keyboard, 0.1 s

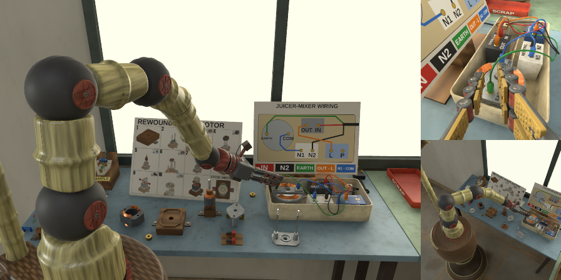R 216 679 1077, 85 47 25, 30 -3 -95, 21. Base. Camera 792, -1 44 90, 100 2 0

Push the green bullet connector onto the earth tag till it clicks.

> a5 r21 s5 z40
